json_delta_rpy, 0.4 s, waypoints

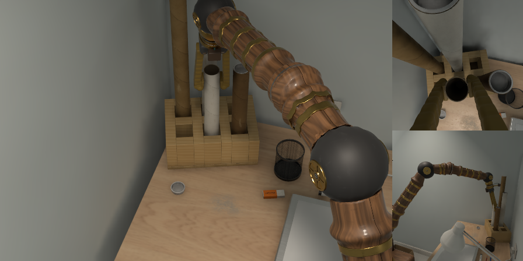R 850 655 305, 29 11 -95, 35 -94 0, 43. Camera -388 289 1521, 64 21 -74, 30 -95 -2

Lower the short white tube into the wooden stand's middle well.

{"arm": {"position": {"x": 0.0, "y": 0.0, "z": -4.0}, "rotation": {"roll": 0.0, "pitch": 0.3, "yaw": 0.0}, "grip": 0.41}}
